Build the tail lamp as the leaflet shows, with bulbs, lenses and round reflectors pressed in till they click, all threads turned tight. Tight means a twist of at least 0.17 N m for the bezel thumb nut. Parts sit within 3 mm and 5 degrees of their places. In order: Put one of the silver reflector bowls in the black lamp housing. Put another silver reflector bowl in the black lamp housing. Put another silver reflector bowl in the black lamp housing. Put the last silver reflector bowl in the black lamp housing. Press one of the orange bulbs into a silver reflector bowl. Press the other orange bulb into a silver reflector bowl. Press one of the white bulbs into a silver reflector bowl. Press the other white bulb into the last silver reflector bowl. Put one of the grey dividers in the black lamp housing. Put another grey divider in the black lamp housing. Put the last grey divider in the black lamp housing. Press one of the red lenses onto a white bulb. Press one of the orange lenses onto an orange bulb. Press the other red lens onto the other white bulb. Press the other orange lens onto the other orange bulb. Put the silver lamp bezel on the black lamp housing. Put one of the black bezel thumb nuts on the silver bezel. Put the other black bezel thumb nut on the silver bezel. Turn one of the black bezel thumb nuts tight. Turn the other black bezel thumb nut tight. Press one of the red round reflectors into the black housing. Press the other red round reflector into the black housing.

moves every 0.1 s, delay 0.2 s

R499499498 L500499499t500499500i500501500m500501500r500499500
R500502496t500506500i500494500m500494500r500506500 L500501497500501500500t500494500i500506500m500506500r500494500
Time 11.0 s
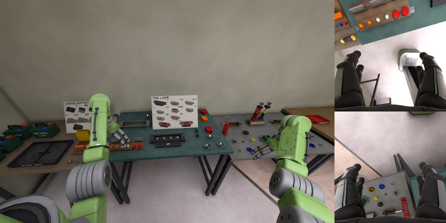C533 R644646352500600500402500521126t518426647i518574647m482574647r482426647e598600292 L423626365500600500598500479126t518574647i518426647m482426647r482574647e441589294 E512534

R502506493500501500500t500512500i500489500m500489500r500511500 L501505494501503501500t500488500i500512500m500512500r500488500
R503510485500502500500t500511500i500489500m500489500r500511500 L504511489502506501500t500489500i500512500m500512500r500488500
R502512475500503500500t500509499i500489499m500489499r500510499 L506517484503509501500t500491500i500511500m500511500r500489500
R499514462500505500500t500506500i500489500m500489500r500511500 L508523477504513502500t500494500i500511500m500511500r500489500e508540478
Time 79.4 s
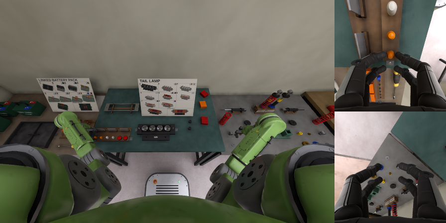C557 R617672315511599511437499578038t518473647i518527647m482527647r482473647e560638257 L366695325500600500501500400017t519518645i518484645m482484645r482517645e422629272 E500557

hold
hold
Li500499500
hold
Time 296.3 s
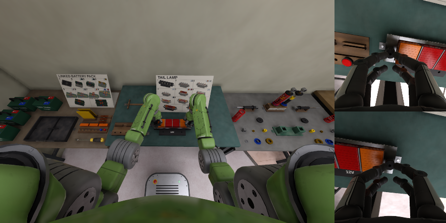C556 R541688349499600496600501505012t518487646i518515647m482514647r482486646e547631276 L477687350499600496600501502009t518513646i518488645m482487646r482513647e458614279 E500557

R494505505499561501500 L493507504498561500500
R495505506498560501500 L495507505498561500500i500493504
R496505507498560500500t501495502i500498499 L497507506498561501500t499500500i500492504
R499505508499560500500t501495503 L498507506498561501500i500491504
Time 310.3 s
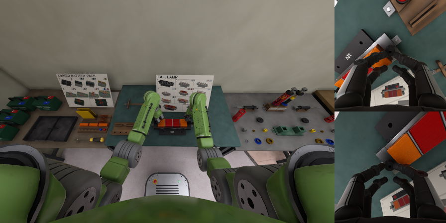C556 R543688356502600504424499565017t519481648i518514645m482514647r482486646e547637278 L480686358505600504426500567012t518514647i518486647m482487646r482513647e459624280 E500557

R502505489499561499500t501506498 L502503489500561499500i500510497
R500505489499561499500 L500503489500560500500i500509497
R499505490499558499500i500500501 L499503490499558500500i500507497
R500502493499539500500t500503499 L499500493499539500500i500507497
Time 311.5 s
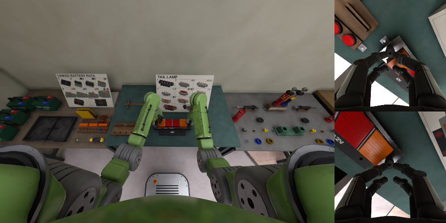C557 R544686350504600497565500576011t519487646i518515647m482514647r482486646e547638276 L480686350503600497568500574010t518512646i518487646m482487646r482514647e458627277 E500557

R503499505502456504500 L503500506502447504500r500506500
R502500505501454502500 L502499507501445502500
R500500505500454500500 L499500507500444500500
R499500506501457500500 L497500507500444500500
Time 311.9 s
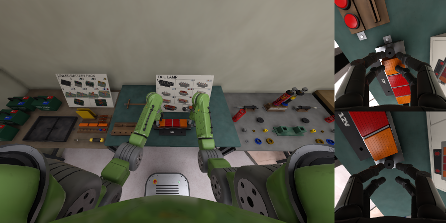C557 R545686351500600500527500596026t519479647i518521646m482521647r482480646e547638275 L481686352500600500521500598024t518521647i518481646m482480646r482520647e459626278 E500557

R499502504500472500500 L495499507500444500500
R499503501500489500500 L495499506501444500500
R499504499 L494500504501445500500
R500504498 L492499502500445500500
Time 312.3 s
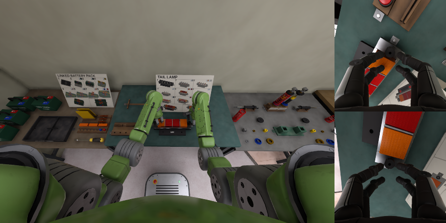C557 R545687354500600500469500595027t519478647i518521646m482521647r482479646e547637277 L480686356500600500441500580027t518522647i518479646m482479646r482521647e460622281 E500557

R500504499e500499501 L491499501500444500500e498497503
R500504499 L492500499500444500500e497498501
R500503499 L492499498500444500500e497497499
R500502499 L492499496500444500500
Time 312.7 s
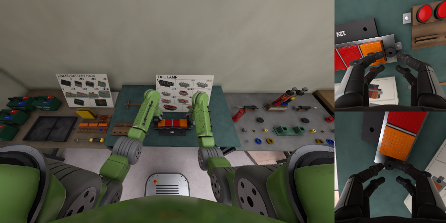C557 R545689354500600500467500594027t519478647i518521646m482521647r482479646e547637277 L478686357500600500402500520027t518522647i518479646m482479646r482521647e459620282 E500557

L492500494500445500500
R500500499 L493500492500445500500
L496499492500444501500
L497500491500444501500
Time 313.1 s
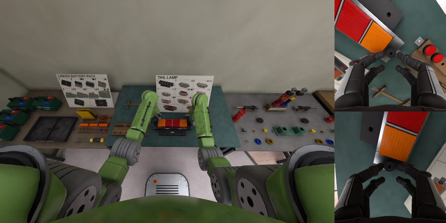C557 R545691354500600500468500595027t519478647i518521646m482521647r482479646e547637277 L474687356500600500427500432027t518522647i518479646m482479646r482521647e457619280 E500557

L499500491500445500500
L500500491500447500500
L500501494500465500500
L500503497501487500500
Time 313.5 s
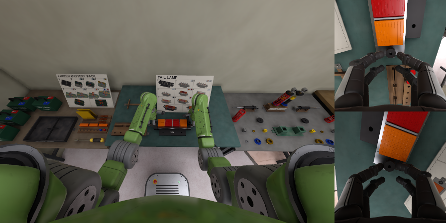C557 R545691354500600500467500595027t519478647i518521646m482521647r482479646e547637277 L473687353500600500502500400027t518522647i518479646m482479646r482521647e456617278 E500557

L500505499
L500505499500500500500
L500504499
L500504499
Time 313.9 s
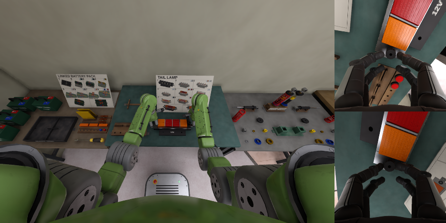C557 R545691354500600500467500595027t519478647i518521646m482521647r482479646e547637277 L473689352500600500533500405027t518522647i518479646m482479646r482521647e456616276 E500557

L500503499
L500502499
hold
hold
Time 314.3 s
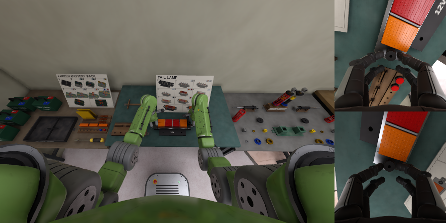C557 R545691354500600500467500595027t519478647i518521646m482521647r482479646e547637277 L473691351500600500533500406027t518522647i518479646m482479646r482521647e456617276 E500557

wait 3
R499499498t500505500i500496500m500495500r500505500 L499499498t500495500i500504500m500505500r500495500
R499498497i500491500 L498498498i500509500
R499499498t500505500i500496500m500495500r500505500 L498499498t500495500i500504500r500495500
R499500499501501499500t500499500i500501500m500495500r500505500 L499500499500501500500t500501500i500499500m500505500r500495500
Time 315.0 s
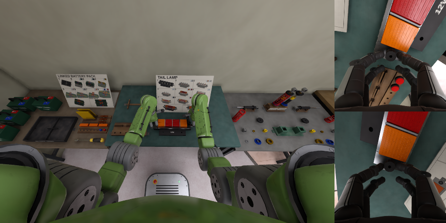C557 R545691354500600500468500595026t519479647i518521646m482521647r482480647e547637277 L473691351500600500533500405025t518521647i518479646m482479646r482521647e456617276 E500557

R500500498500506499500t500502499i500498499m500497500r500502500 L499501499500507500500m500505500r500495500
R500500497500511500500t500519492i500473488m500476488r500524489 L499500500500512500500t500489496i500514495m500511495r500488495
R500500497500511500500t500535480i500452469m500457469r500543470 L499500501500510500500t500471486i500539479m500533480r500466479
R500499498500507500500t500544468i500443449m500452453r500549453 L500499500500507500500t500459473i500554458m500546460r500453459
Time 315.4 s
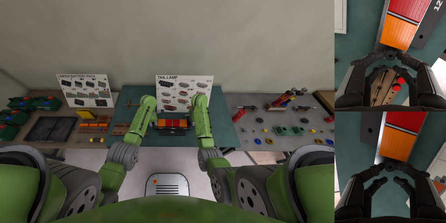C557 R545691353500600500473500596022t519481647i518519647m482514647r482486646e547637276 L472691351500600500526500403024t518520647i518480647m482487646r482513647e456617276 E500557

R500499498500505500500i500444450m500457459r500543458 L500499500500505500500t500456468i500556450m500544459r500457458
R500499498500505500500m500458460r500543459 L500499500500505500500r500458460
R500498499501505500500t500542470m500458461 L500498500500505500500m500542461
R500498499500506500500 L499498500500505500500t501458470
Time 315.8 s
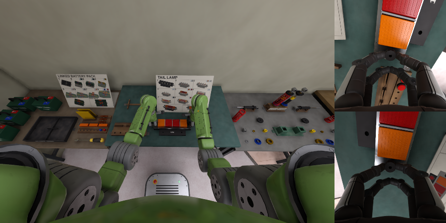C557 R545692352500600500484500599017t519484645i518517646m482504641r482495642e547638276 L472691352500600500516500401017t518516646i518483646m482495641r482504641e456618277 E500557

R500498498500509500500 L499499501500509500500
R500498497500513500500 L500499502500513500500
R500498497500515500500 L500498502501515499500
R500498497500515500500 L500498502501515499500
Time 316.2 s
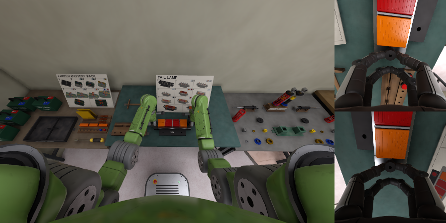C557 R545691352500600500493500600017t518484645i518517646m482504641r482495642e547638275 L472691352499600500507500400017t519516645i518483646m482496641r482504641e456618277 E500557

R499498497500515500500 L501498502500515500500
R499498497500515501500 L501498502500515500500
R499498497500515501500 L501498501500515500500
R499498497500515500500 L501498501500514500500
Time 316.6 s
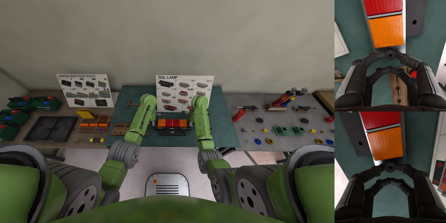C557 R545691351501600500515500599017t518484645i518517646m482504641r482495642e547638274 L472691353500600500484500401016t520516645i518483646m482496641r482504641e456618278 E500557

R500498498500510500500 L501499500500509500500
hold
L501498499500501499500
Lt497458470i501556450
